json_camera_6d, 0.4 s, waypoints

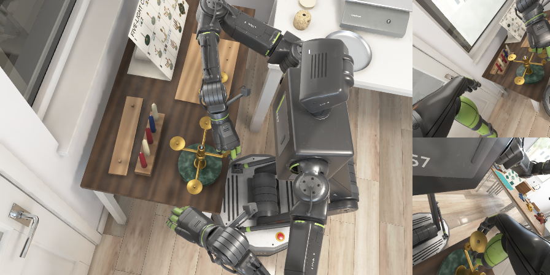R 72 31 1311, -6 40 92, 43 84 -34, 45, tips 15 17 124, 24 77 125, 7 77 125, -10 43 56, -22 42 51. L -28 236 1043, -5 40 91, 76 61 -23, 96, tips 15 12 123, 21 -106 124, 4 -106 125, -13 -107 122, -28 -104 102. Base. Camera 1448, 5 -41 -91
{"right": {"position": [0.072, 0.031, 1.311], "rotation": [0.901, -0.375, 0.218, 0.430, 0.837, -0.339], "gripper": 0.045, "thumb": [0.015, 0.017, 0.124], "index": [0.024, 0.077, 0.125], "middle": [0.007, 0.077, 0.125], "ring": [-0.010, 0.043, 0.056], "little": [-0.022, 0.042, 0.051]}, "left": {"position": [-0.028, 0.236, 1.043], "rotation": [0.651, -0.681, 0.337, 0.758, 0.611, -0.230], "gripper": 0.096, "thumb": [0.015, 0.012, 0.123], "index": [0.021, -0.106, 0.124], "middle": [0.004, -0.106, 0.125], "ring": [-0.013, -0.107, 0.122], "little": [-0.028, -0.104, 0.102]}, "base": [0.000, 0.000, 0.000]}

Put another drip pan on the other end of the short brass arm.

{"right": {"position": [0.070, 0.034, 1.322], "rotation": [0.901, -0.376, 0.215, 0.430, 0.834, -0.347], "gripper": 0.030, "thumb": [0.016, 0.037, 0.120], "index": [0.023, 0.067, 0.123], "middle": [0.006, 0.066, 0.122], "ring": [-0.010, 0.043, 0.056], "little": [-0.021, 0.042, 0.052]}, "left": {"position": [-0.028, 0.236, 1.043], "rotation": [0.650, -0.681, 0.337, 0.758, 0.610, -0.230], "gripper": 0.096, "thumb": [0.015, 0.012, 0.123], "index": [0.021, -0.106, 0.124], "middle": [0.004, -0.106, 0.125], "ring": [-0.013, -0.107, 0.122], "little": [-0.028, -0.104, 0.102]}, "base": [0.000, 0.000, 0.000]}
